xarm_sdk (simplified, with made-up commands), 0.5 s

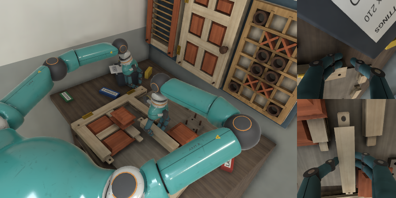R 432 -189 57, -1 -1 -100, 90 -44 0, 32, tips 0 -24 144, 12 25 146, -12 25 146. L 713 14 40, 21 -30 -93, 90 -31 30, 18, tips 0 18 146, 12 -17 147, -12 -17 146. Base. Camera -165 -346 742, 72 24 -65, 36 -93 6
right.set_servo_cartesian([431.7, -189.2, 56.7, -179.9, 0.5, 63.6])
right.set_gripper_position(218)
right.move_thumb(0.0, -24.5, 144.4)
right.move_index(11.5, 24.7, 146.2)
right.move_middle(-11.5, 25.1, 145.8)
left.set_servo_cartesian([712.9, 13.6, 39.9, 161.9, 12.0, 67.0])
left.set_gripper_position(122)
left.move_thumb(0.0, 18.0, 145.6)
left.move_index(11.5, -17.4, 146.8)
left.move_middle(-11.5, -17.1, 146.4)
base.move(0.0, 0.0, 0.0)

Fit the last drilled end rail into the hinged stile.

right.set_servo_cartesian([453.3, -187.4, 114.6, -179.7, 0.6, 83.8])
right.set_gripper_position(119)
right.move_thumb(0.0, 7.1, 129.5)
right.move_index(11.5, -2.3, 136.2)
right.move_middle(-11.5, 0.7, 137.0)
left.set_servo_cartesian([712.8, 13.7, 40.1, 161.9, 12.0, 67.1])
left.move_thumb(0.0, 17.9, 145.1)
left.move_index(11.5, -17.8, 146.7)
left.move_middle(-11.5, -16.9, 146.5)
base.move(-0.1, -0.2, 0.0)
